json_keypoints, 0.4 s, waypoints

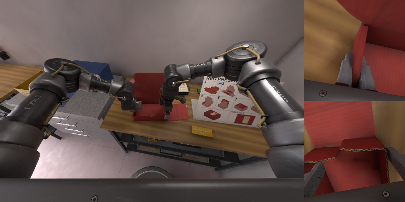R 516 -91 75, 11 -1 -99, -99 -1 -11, 110. L 573 118 38, 56 0 -83, 0 -100 0, 9. Base. Head 0 50. Camera 126 0 626, 64 0 -77, 0 -100 0
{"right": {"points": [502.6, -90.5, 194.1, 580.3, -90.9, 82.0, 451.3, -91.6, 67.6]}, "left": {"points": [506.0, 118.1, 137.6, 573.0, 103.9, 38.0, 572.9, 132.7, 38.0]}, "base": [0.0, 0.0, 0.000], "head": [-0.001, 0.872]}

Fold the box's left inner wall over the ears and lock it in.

{"right": {"points": [503.9, -90.7, 187.4, 580.5, -90.8, 74.5, 451.6, -91.6, 61.4]}, "left": {"points": [505.6, 119.7, 136.1, 572.9, 103.4, 36.8, 573.1, 135.2, 36.8]}, "base": [-0.1, 0.0, 0.001]}
